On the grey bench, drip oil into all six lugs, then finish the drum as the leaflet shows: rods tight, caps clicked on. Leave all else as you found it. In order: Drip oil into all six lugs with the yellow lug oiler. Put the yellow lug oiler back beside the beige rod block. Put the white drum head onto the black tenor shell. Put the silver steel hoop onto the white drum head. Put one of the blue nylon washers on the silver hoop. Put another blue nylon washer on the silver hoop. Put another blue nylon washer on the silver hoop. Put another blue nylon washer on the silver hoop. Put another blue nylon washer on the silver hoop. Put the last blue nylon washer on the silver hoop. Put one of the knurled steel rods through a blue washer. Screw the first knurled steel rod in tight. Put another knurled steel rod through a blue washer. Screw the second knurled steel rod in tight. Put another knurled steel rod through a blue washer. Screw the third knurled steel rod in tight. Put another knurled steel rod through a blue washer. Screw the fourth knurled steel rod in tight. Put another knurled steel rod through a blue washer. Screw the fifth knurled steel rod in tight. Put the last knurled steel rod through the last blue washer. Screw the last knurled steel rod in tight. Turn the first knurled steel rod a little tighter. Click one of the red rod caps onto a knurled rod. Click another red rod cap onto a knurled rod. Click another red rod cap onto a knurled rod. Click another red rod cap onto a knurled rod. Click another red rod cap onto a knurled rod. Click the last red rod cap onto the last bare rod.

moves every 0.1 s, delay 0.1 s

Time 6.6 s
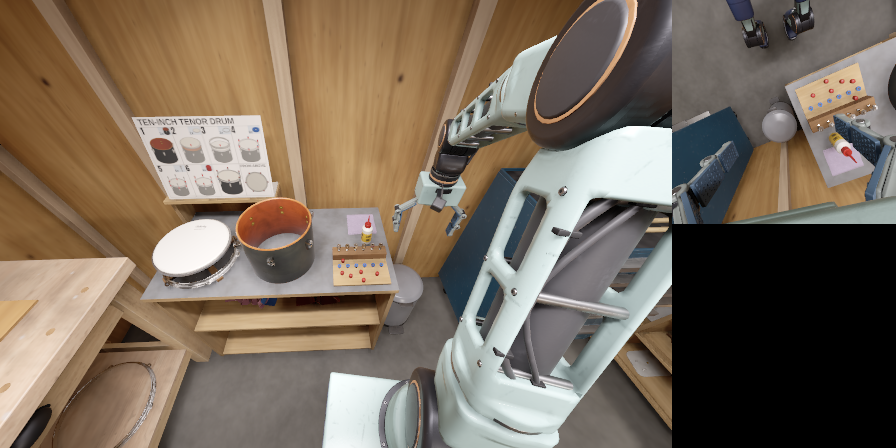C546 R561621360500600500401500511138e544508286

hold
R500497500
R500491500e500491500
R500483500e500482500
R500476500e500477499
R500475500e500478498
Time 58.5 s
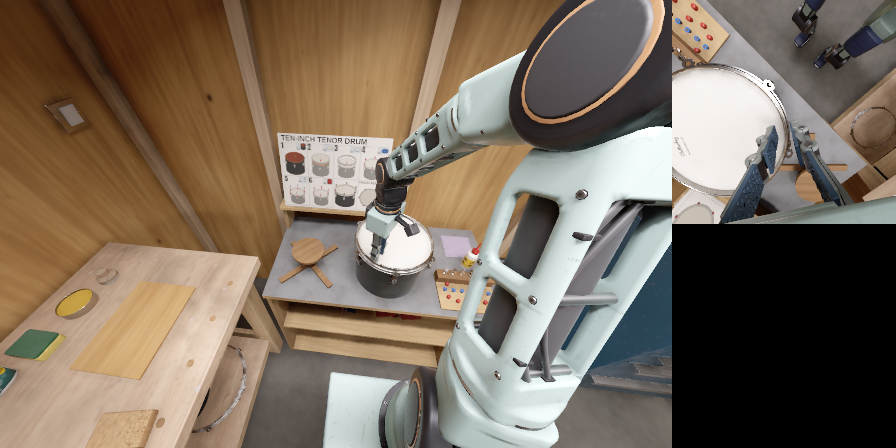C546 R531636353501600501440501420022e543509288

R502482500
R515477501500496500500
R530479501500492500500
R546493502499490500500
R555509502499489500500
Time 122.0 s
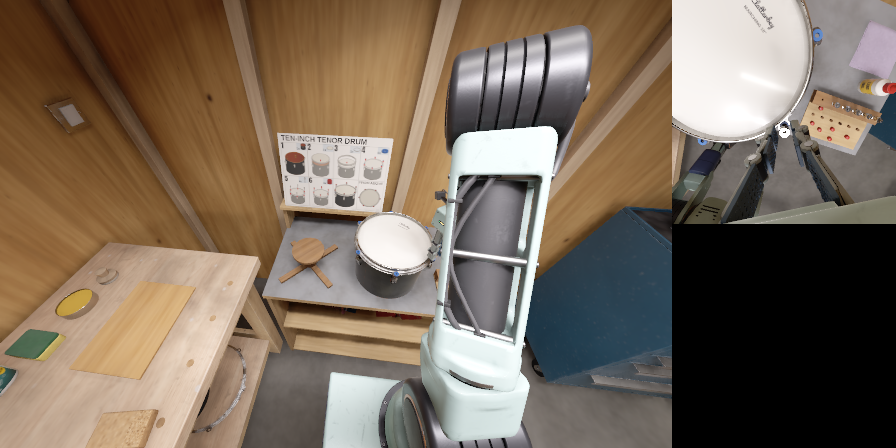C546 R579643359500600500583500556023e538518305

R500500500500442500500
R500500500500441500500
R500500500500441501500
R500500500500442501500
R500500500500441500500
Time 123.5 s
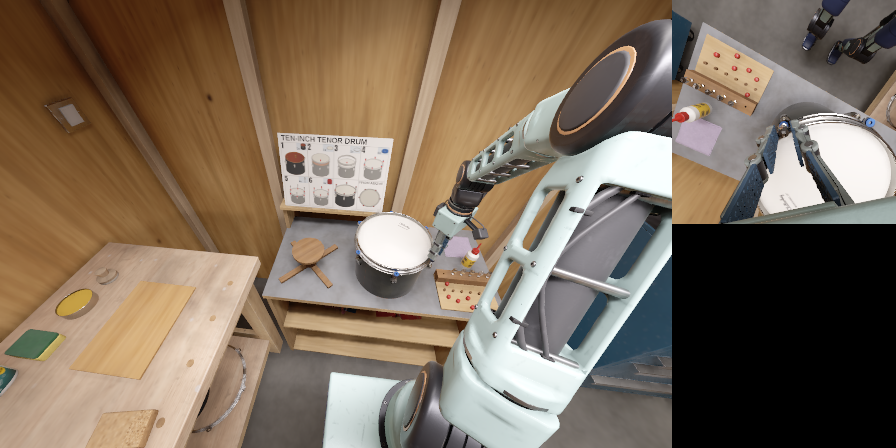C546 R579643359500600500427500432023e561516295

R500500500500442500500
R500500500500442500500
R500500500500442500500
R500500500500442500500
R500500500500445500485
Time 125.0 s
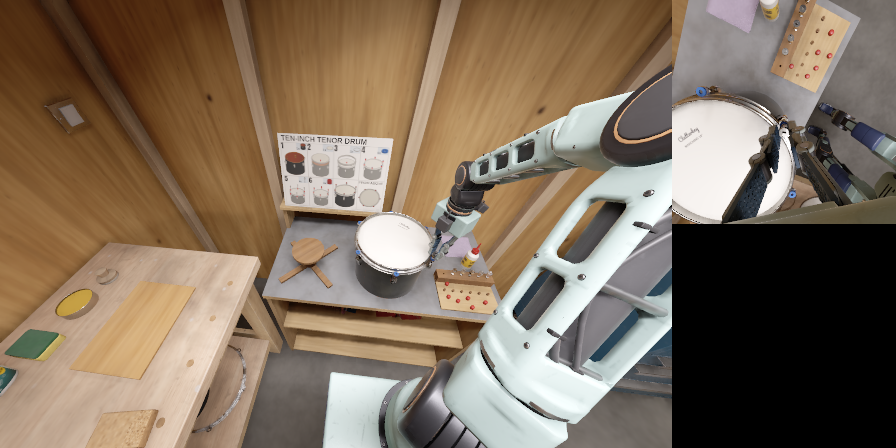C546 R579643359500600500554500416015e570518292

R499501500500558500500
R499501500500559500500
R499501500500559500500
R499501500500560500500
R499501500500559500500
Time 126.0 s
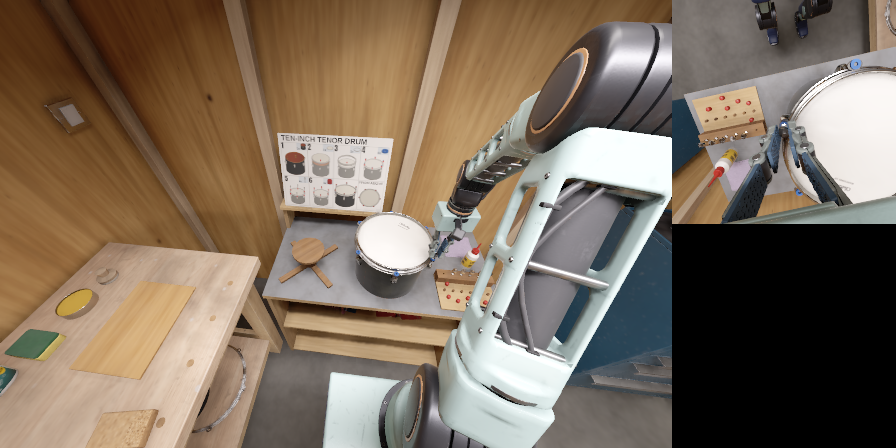C545 R579643359500600500402500518015e554515298

R500501500500559500500
R500501500500559500500
R500501500500559500500
R500501500500558500500
R500501500500558500500
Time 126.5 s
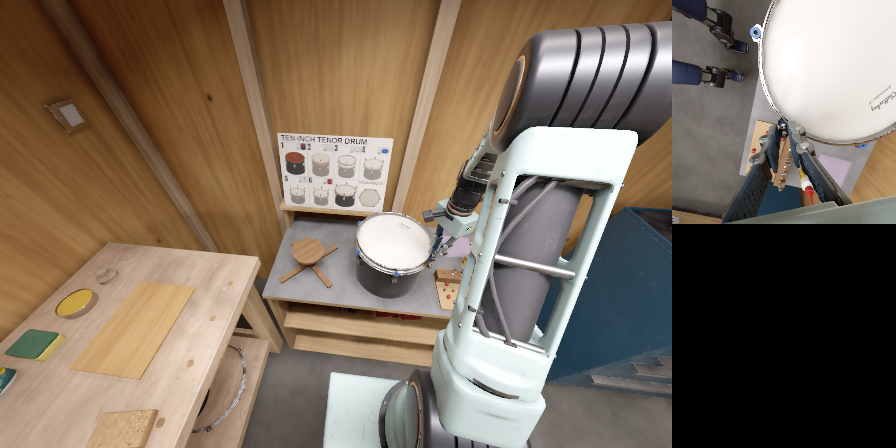C546 R579643359500600500471499596015e547516301

R500501500500558500500
R500501500500558500500e488502506
R500501500500558500500
R500501500499560500500
R500501500499559499500
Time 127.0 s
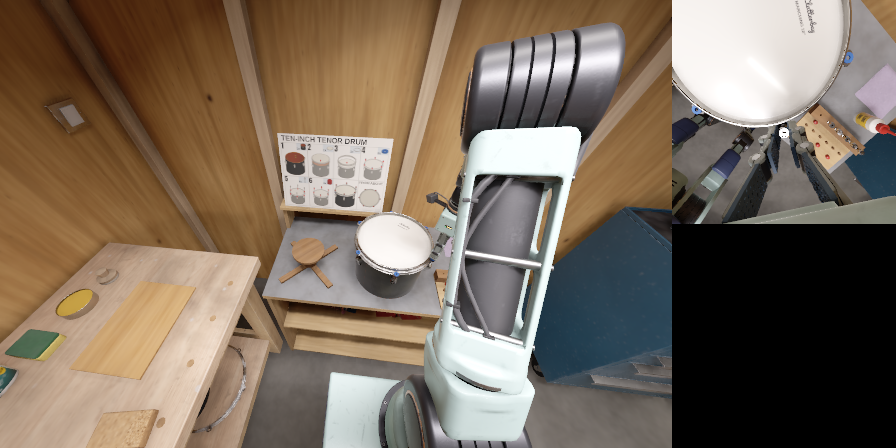C545 R579643359499600501572500569015e540517304

R500501500500558499500
R500501500500554500500
R500501500500535500500
hold
hold
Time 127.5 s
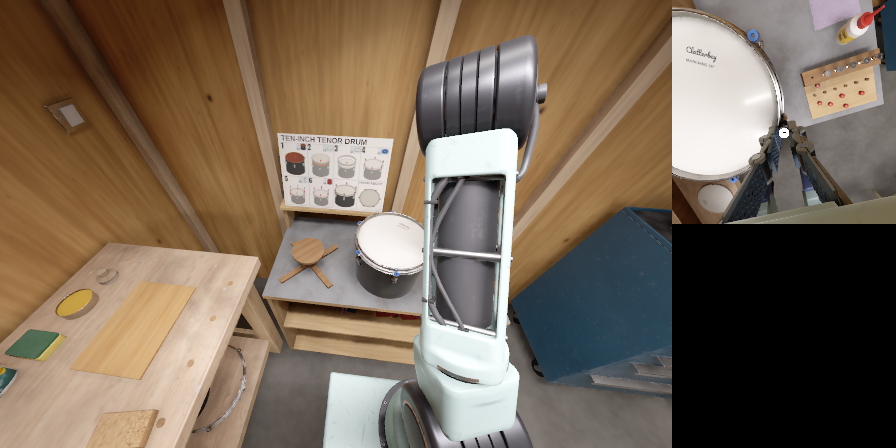C546 R579643359499600501598501481014e532520308

hold
R500500500500500500510
R500500500500500500508
hold
hold
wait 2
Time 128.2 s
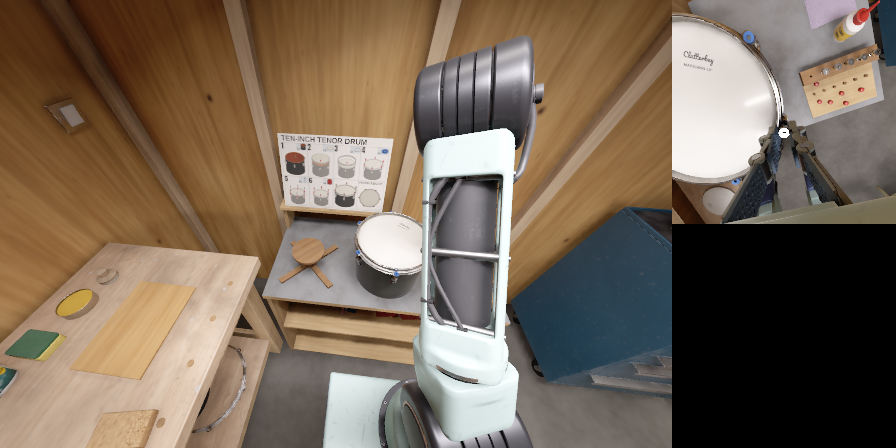C546 R579643359499600501598501480019e532520308

hold
hold
R500500500500487500500
R500500500500464500500
R500500500500447500500
R500500500500441500500
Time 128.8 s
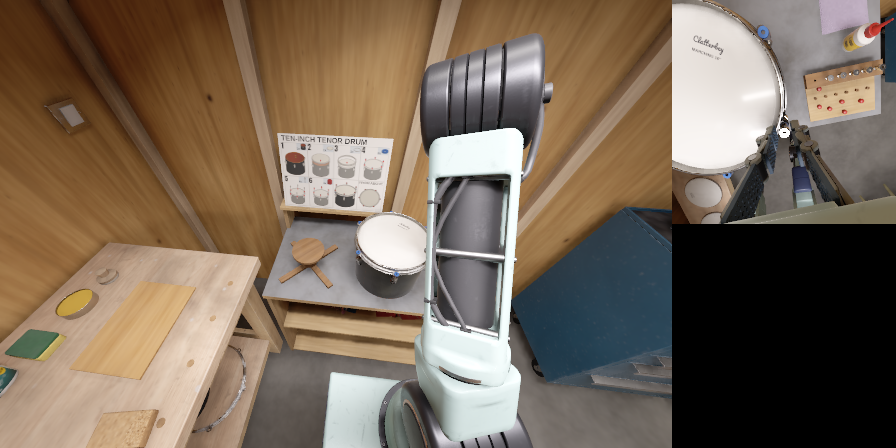C546 R579643359499600500600500504023e534519307

R500500500500442500500
R500500500500442500500
R500500500500442500500
R500500500500442500500
R500500500500441500500
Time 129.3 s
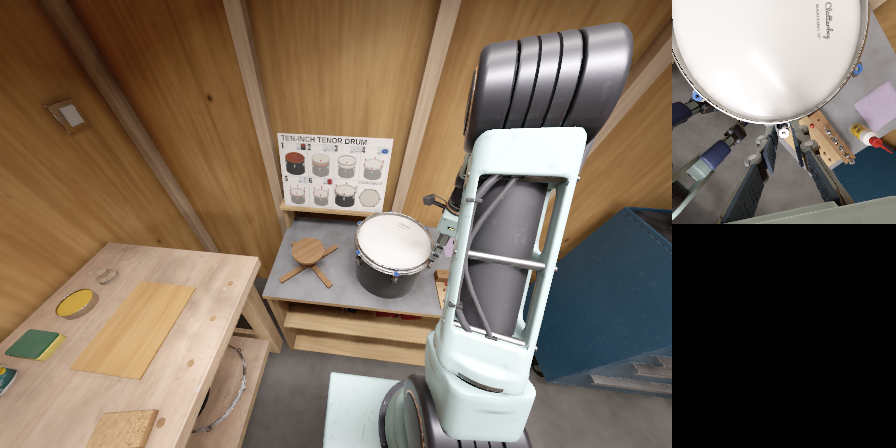C546 R579643359500600500542500591023e542517303

R500500500500441500500
R500500500500441500500
R500500500499442501500
R500500500499442500500
R500500500500441500500
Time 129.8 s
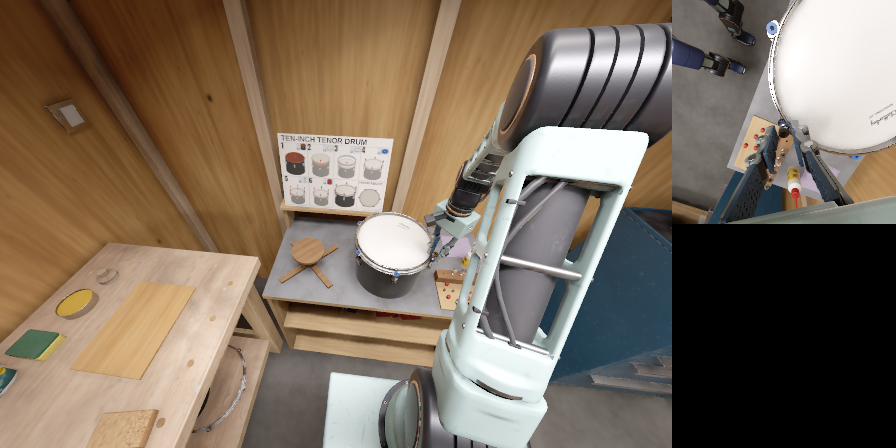C546 R579643359500600500438500578023e550516300

R500500500500441500500
R500500500500442501500
R500500500500442501500
R500500500500441500500
R500500500500441500500
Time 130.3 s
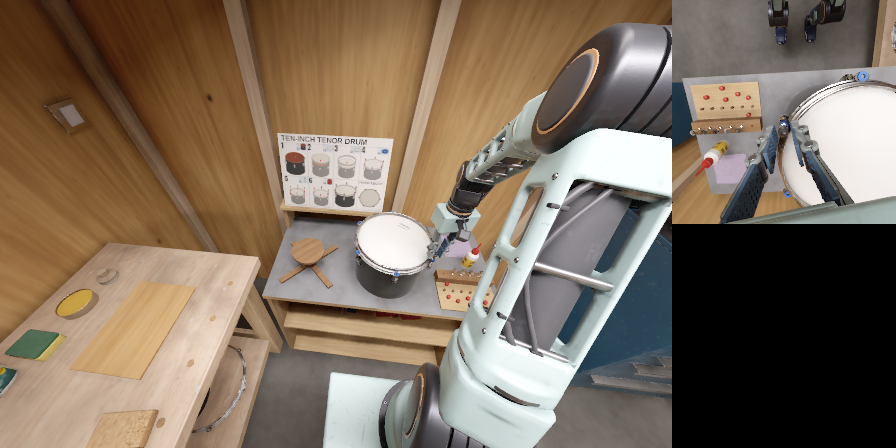C546 R579643359500600500402500480023e557516297

R500500500500442500500
R500500500500441500500
R500500500500441500500
R500500500500441500500
R500500500500442500500
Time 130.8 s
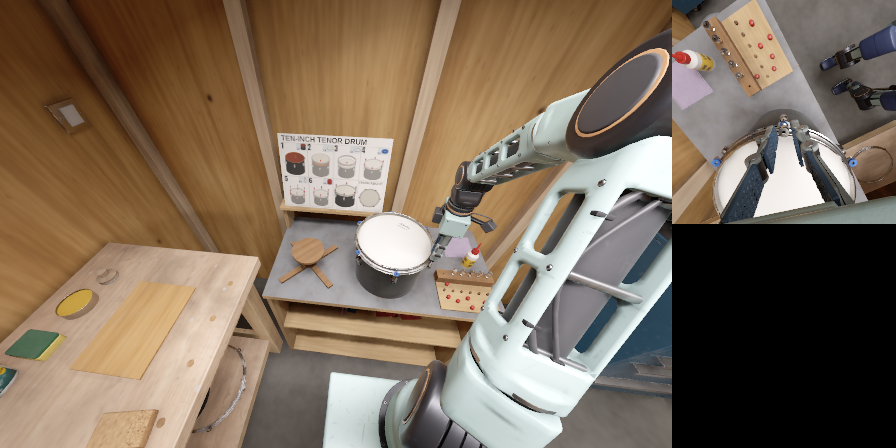C546 R579643359500600500474500403023e565517294

R500500500500441500500
R500500500500442501500
R500500500500454501485
R500500500500478500500
hold
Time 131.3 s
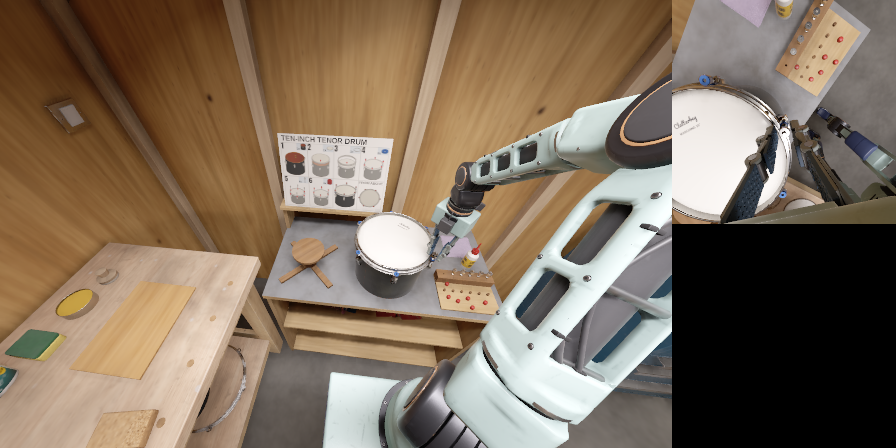C546 R579643359500600500569500428022e573519291

hold
hold
hold
R499501500500513500500
R499501500500536500500
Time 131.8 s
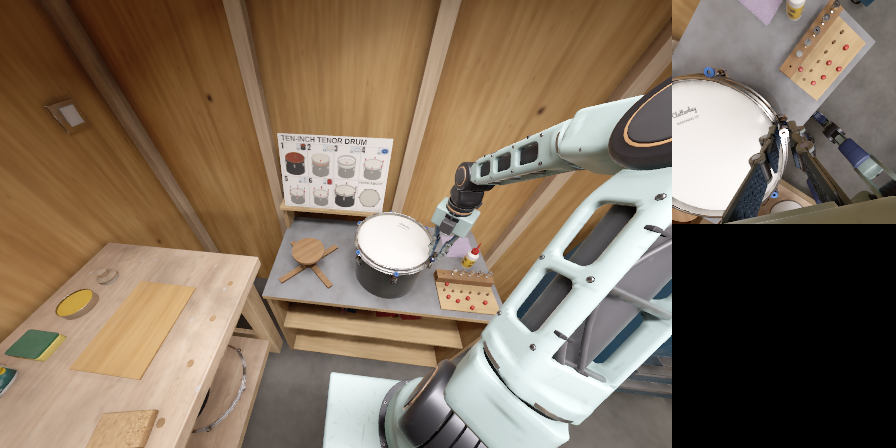C546 R579643359500600500571500429014e573519291

R499501500500553500500
R499501500500559500500
R499501500500559500500
R499501500500560500500
R499501500500559500500
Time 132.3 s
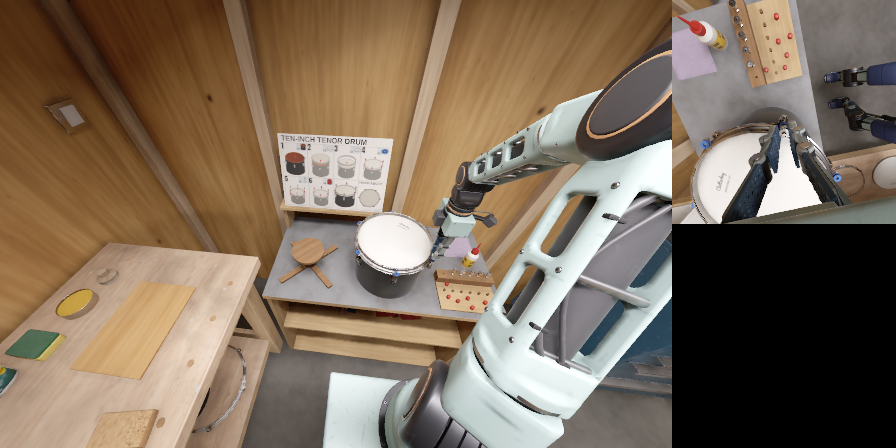C545 R579643359500600500481500402014e566517293

R499501500500560500500
R499501500500559500500
R499501500500560500500
R499501501500559500500
R499501501500558500500
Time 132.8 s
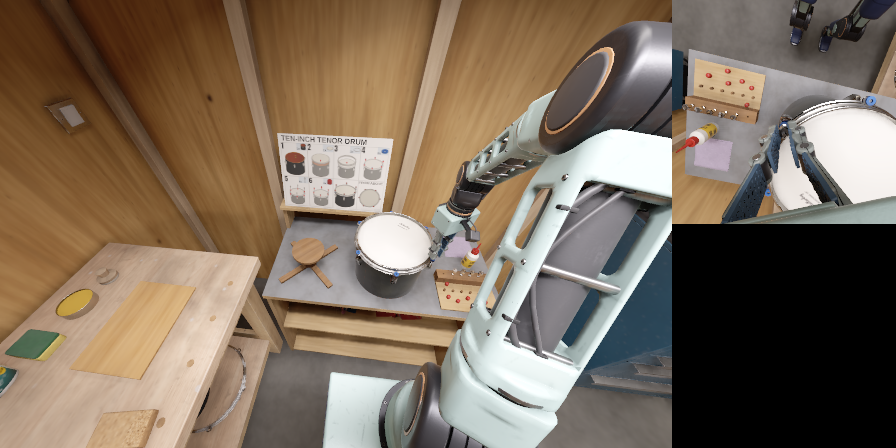C545 R579643359500600500407500464014e558516296

R500501501500559500500
R500501501500560500500
R500501501500559500500
R500501500500558500500
R500501500500559500500
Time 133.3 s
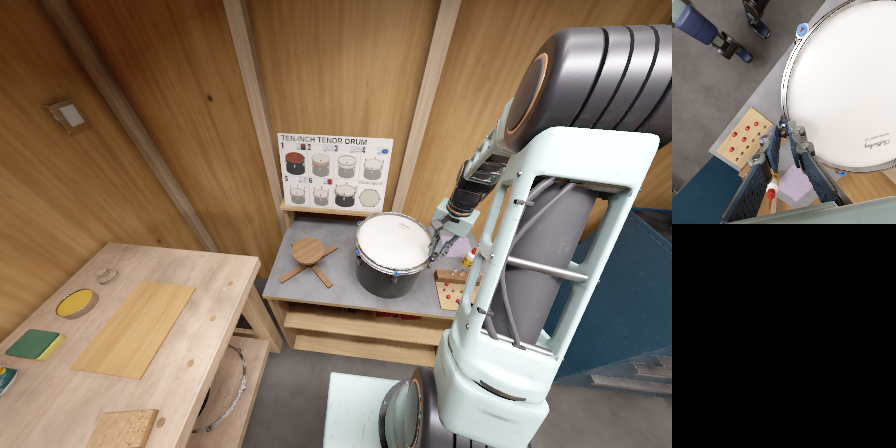C545 R579643359500600500433500574014e551516300

R500501500500559500500e489502505
R500501500500559500500
R500501500500559500500
R500501500500558500500
R500501500500558499500
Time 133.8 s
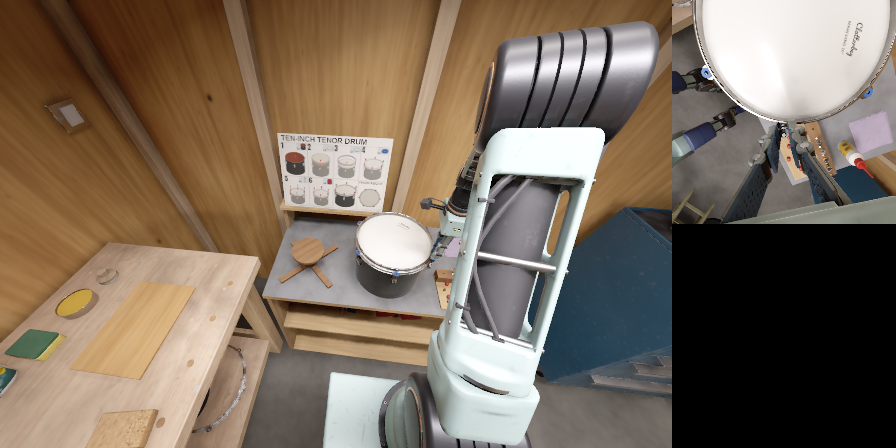C546 R579643359499600501536500593014e544517303

R500501500500559499500
R500501500500560500500
R500501500500559500500
R500501500499559500500
R500501500499545500500
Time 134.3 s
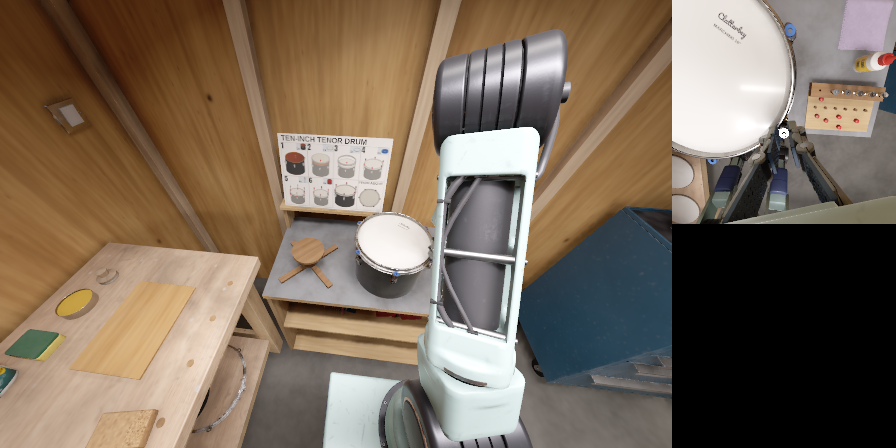C546 R579643359499600501599501510014e535519306

R500501500500522500500
hold
hold
R500501500500500500516
hold
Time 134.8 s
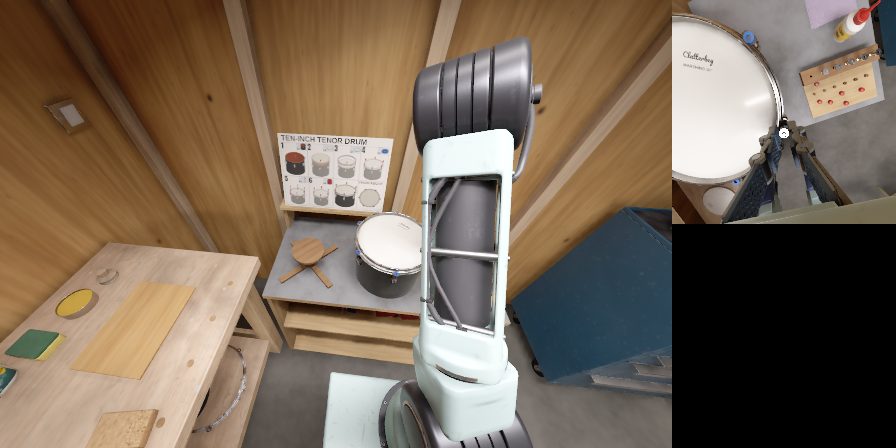C545 R579643359499600501598501480014e532520308

hold
hold
R500498499
R500491500
R500482500500497500494
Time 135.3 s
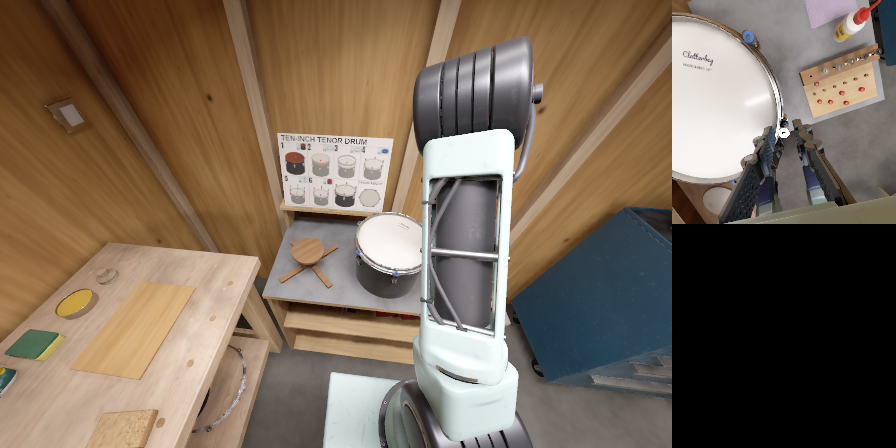C546 R579643359499600500598501479031e532520308

R501477500500481500500
R503476501500462500500
R508484503500450500500
R514496504500447500500
R518506505499444500500
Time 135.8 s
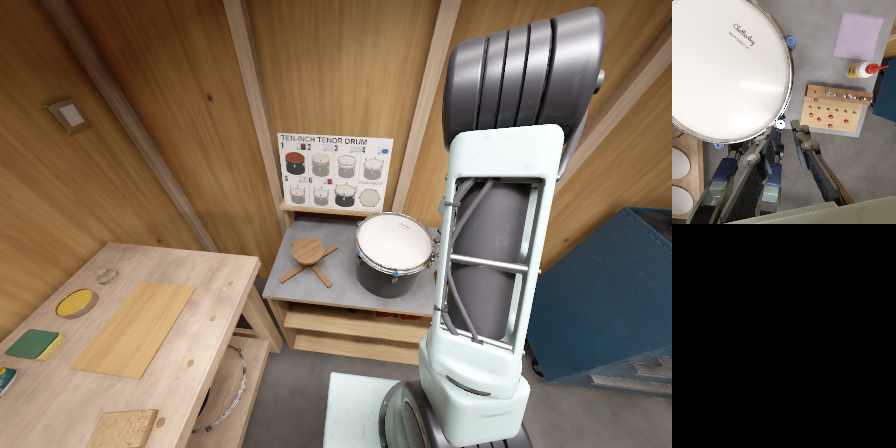C545 R581633360500600501593500537025e535516302

R519512505499444500500
R517516506500444500500
R515519505501444500500
R514519504501444500500
R514519503500443500500
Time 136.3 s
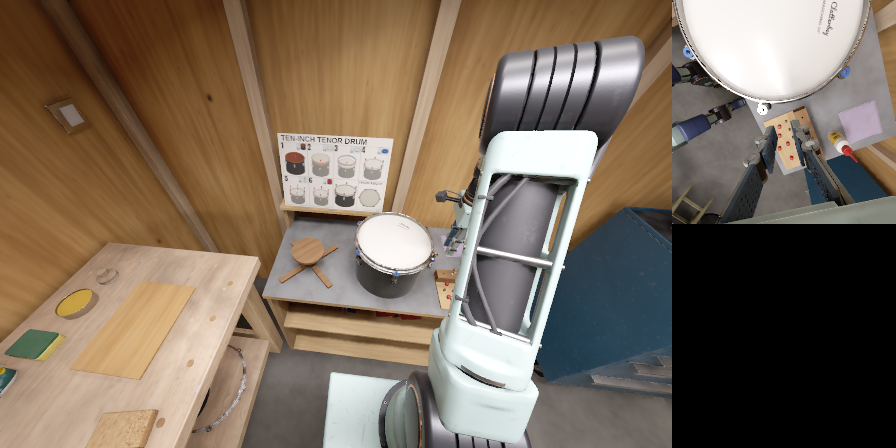C546 R590641362500600500515500599025e547519305

R514519504500444500500
R514519505501445500500
R514520504501444500500
R514519504500445500500
R514519504500444500500
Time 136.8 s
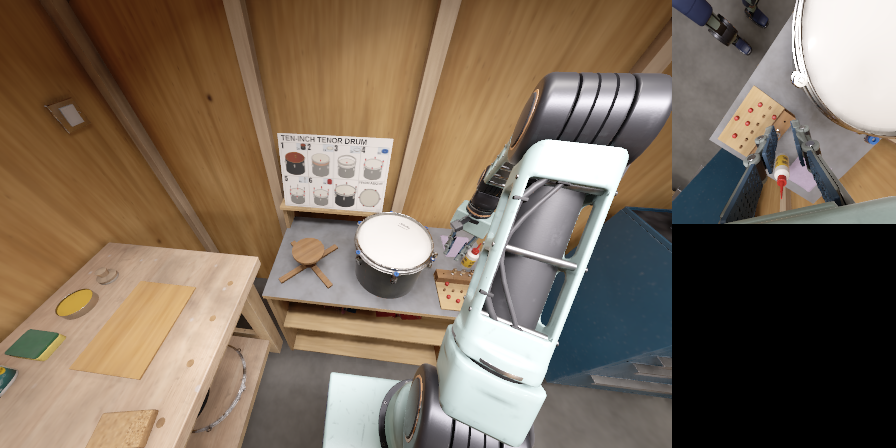C546 R598651365500600500421500562025e561524308

R514519504500444500500
R513519503500444500500
R513519504500445500500
R514520504501445500500
R514520504501444501500
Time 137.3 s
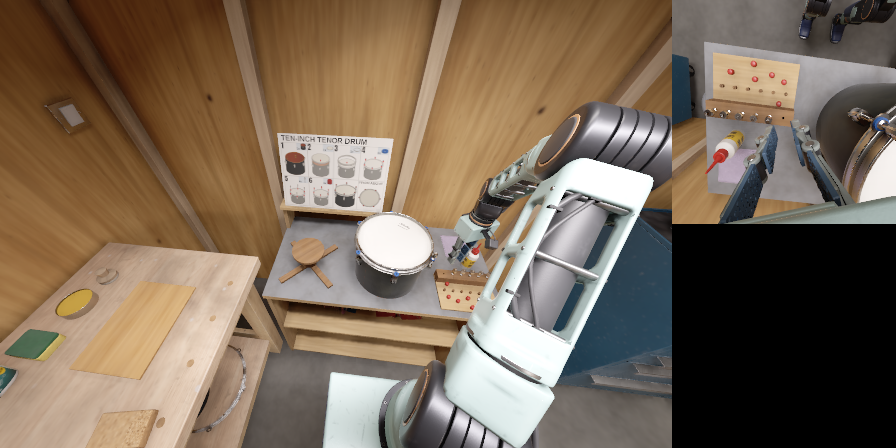C546 R605660367500600500404500473025e575532309

R514519504500444500500
R514518504500445500500
R511516503500453500500
R509513502501464500500
R504507502501479500500
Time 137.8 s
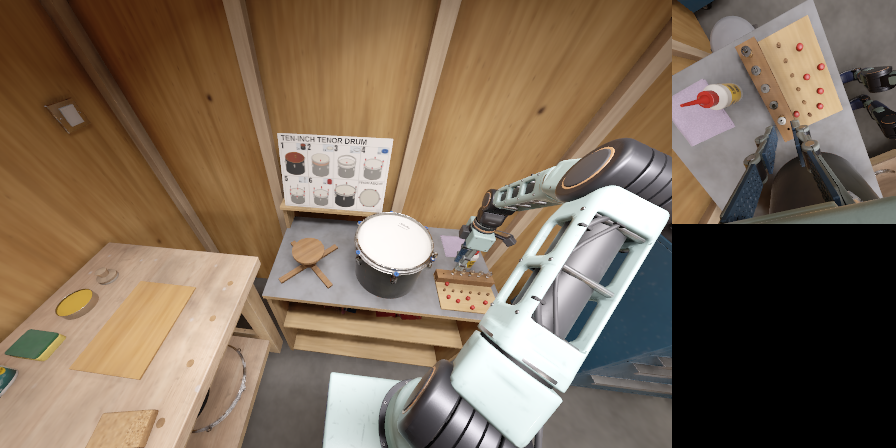C546 R612671369500600499477499403025e589543307

R502502501
hold
hold
R500507500
R500513500
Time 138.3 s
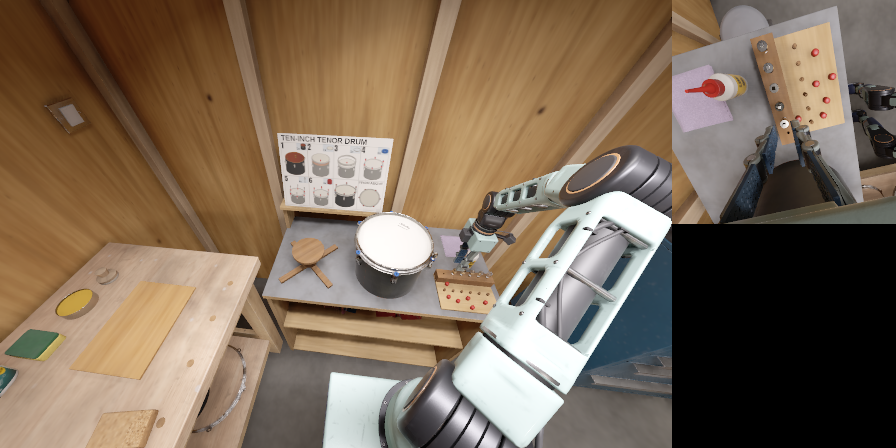C546 R613672369500600500488500401025e591545307

R500516500
R499515499
R499514500
R500512500
R500507500
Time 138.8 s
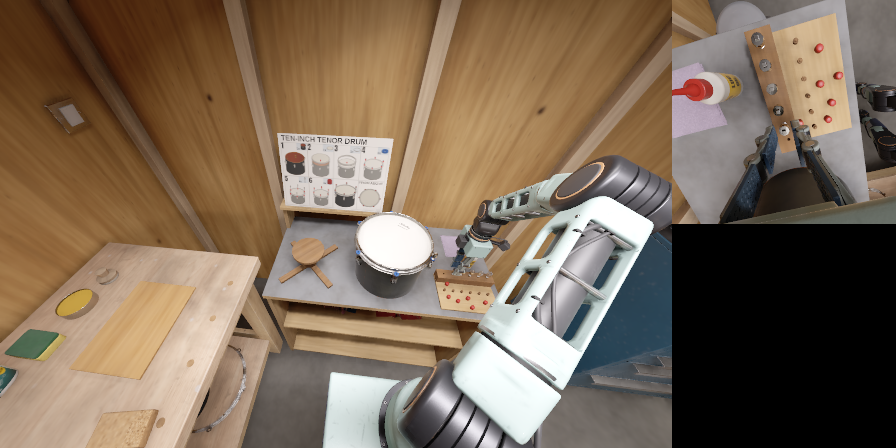C546 R613680369500600500488500401025e593550309

R500502500
hold
R500500500500500500483
hold
hold
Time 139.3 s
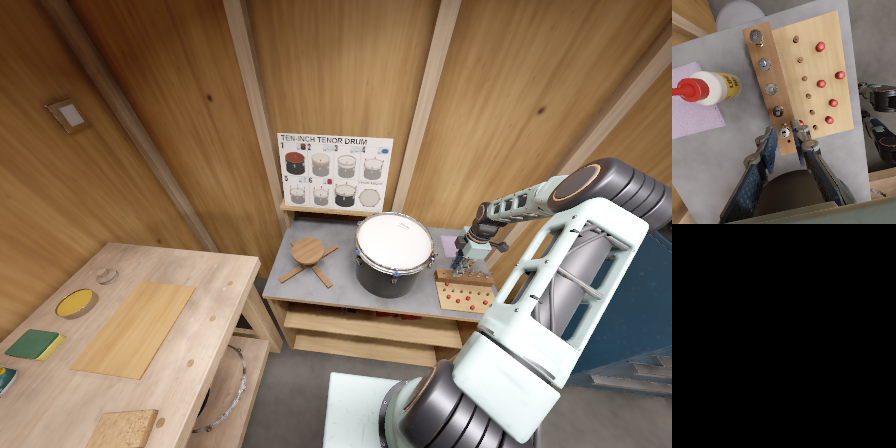C546 R613682369500600500488500401025e593551310

hold
hold
hold
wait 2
R500490500
R500477500500499500500
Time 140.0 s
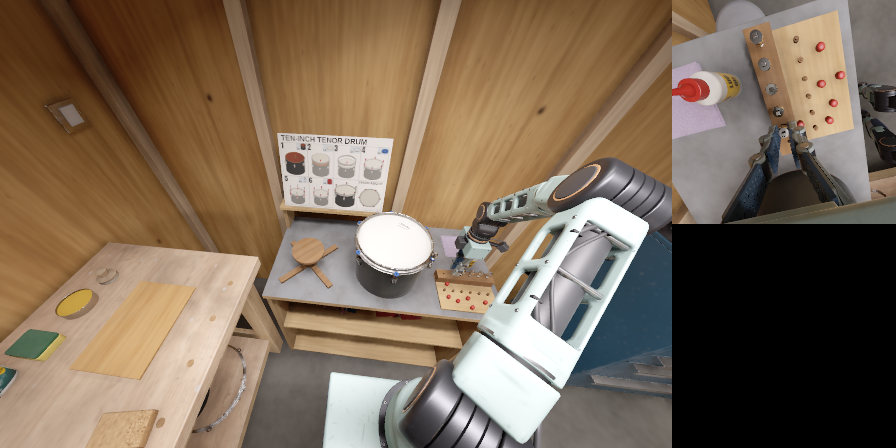C546 R613681369500600500488500401015e593551310

R499458500500495500500
R496445501500490500500
R487440504500484500500
R477441508499480500500
R468444512499478500500
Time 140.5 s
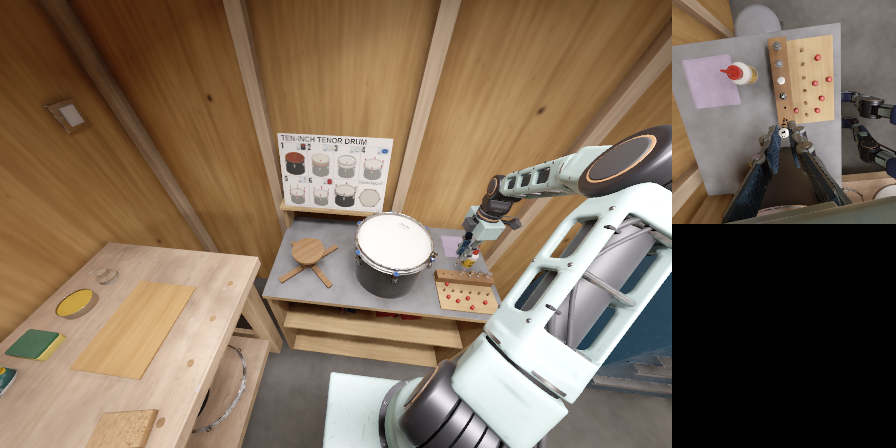C545 R609655370501600501506501400015e589537302

R463446514499477501500
R461449514499477501500
R459451515499477501500
R452464517500477500500
R445479520500477500500
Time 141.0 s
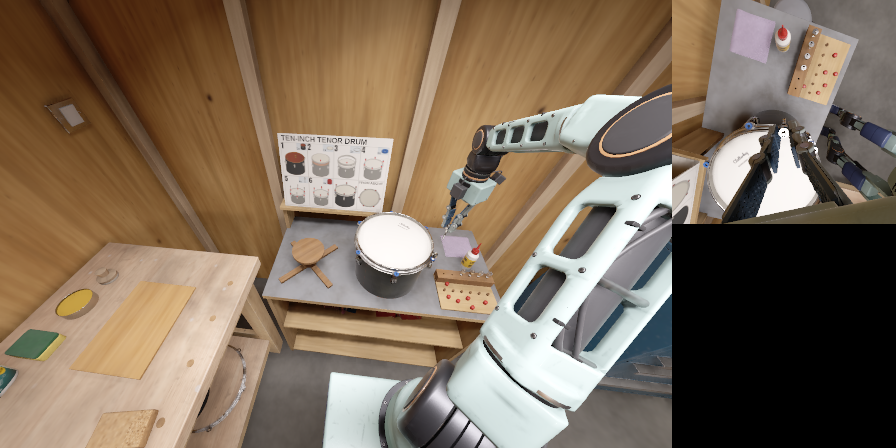C545 R589627378500600500547500412015e578525297

R440491522499477500500
R438498523500477501500
R436501522500477501500
R437500522500478500500
R438500522500478500500e484514525
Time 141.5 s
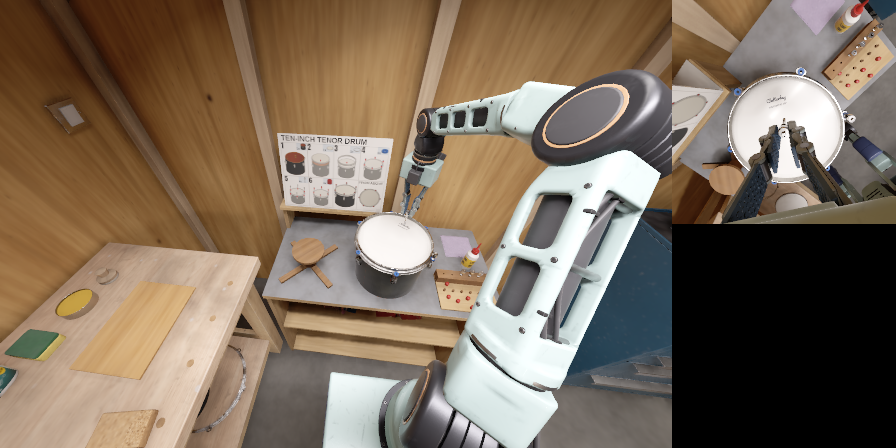C546 R556624389501600499580499440015e569526306

R437500523501477501500
R440501522501478501500
R444502520501479501500
R463508513501484500500
R484514506501490500500
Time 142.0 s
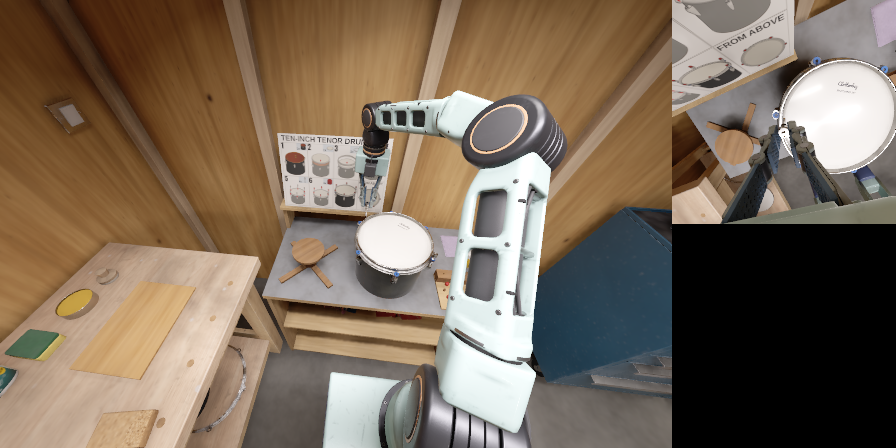C546 R524625400500600500597500477015e558535320

R497510502
R500503500500499501500
hold
hold
R500506500
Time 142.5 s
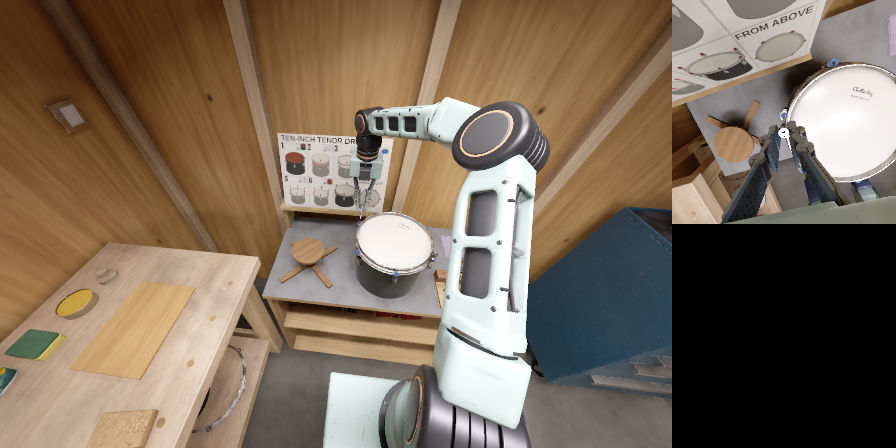C546 R522628401500600500599500483015e556538323

R500512499
R500514499
R500511500
R500509500
R500508500
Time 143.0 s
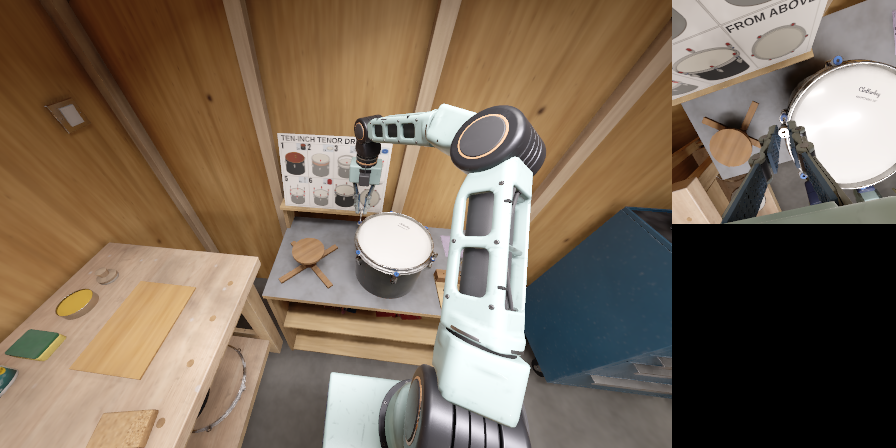C546 R522633401500600500599500483015e556540324

hold
hold
hold
R500506501
R500512501
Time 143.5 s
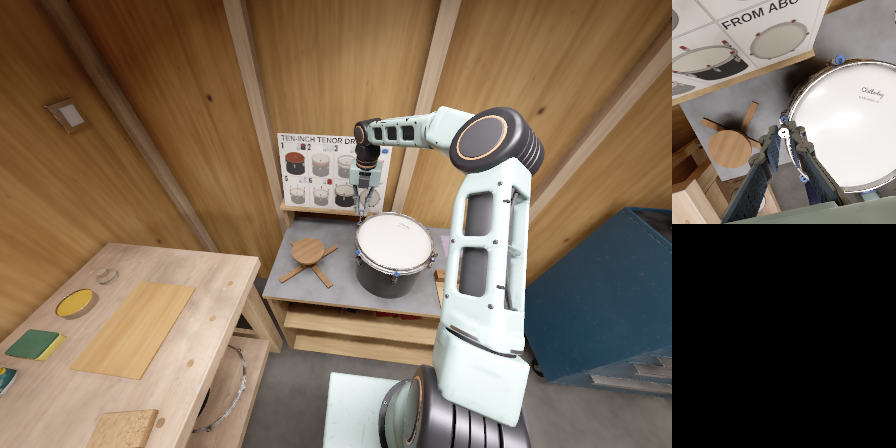C546 R522635401500600500599500483015e556540324

R500515500
R500514500
R500511500
R500508500500504500500
R500504500500524500500
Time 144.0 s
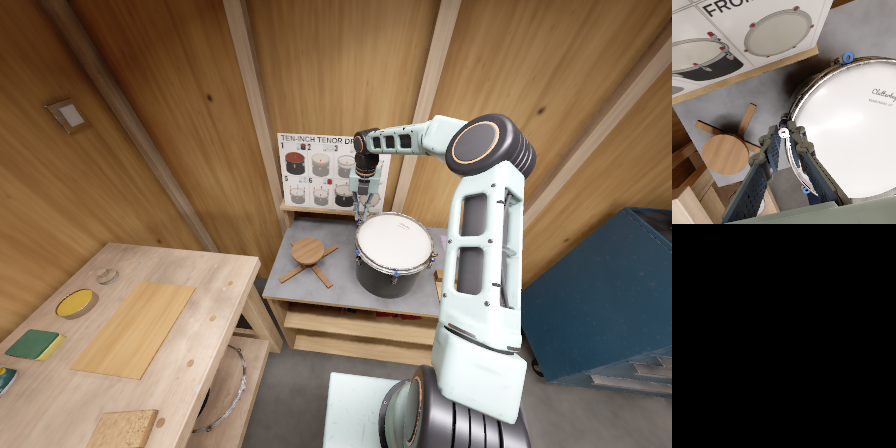C546 R522642401500600500599500483015e556543326

R499503501500546500500
R499503501500557500500
R499503501500559500500
R499503501500560499500
R500503501500559499500
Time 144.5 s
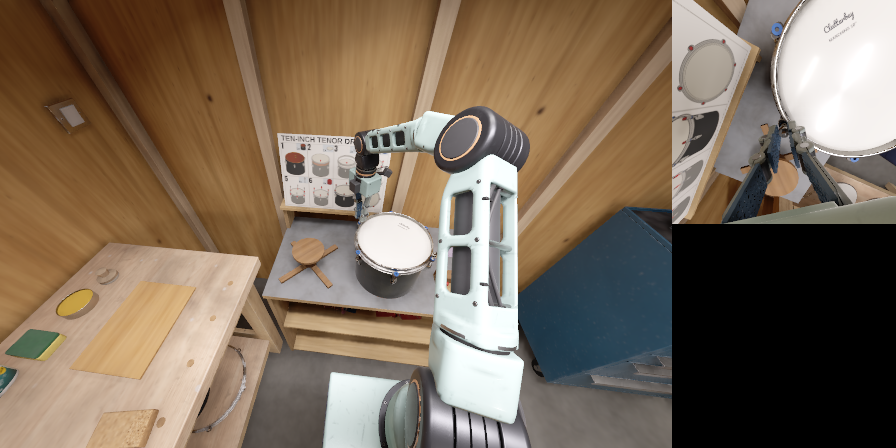C545 R522642402500600500547500412015e551540326

R500503501500558500500
R500503501500559500500
R500503501500560500500
R500503501500559500500e487498499
R500503501500560500500
